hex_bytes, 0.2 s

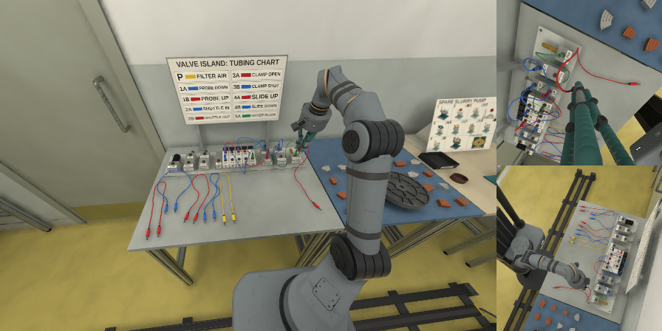R 236 454 590, -3 98 20, 95 9 -29, 14. Base. Head -5 44. Camera 635, 0 69 72, 100 0 0

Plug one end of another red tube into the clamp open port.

8D86E884E8C299887AFFF800800800800800
